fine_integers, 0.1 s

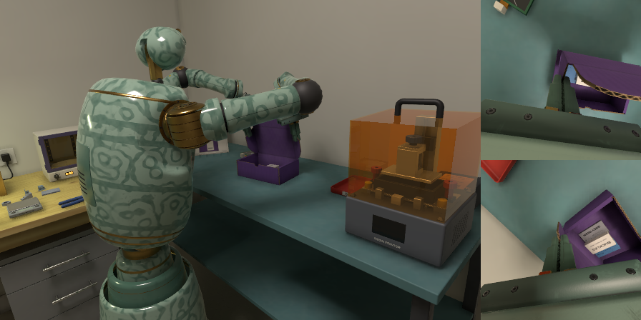R 611 -111 172, 23 2 -97, -93 31 -21, 2. L 542 107 172, 34 7 -94, 19 -98 -1, 2. Base. Camera -210 -938 435, 53 80 -28, 82 -57 -7
61129,-11098,17167,-17252,23762,-1814,184,54161,10698,17151,-30377,-2874,-5443,183,0,0,0

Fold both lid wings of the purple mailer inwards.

61548,-10970,17316,-16864,24778,-1439,0,54994,10873,17615,-30647,-2904,-4380,40,-3,-11,-4
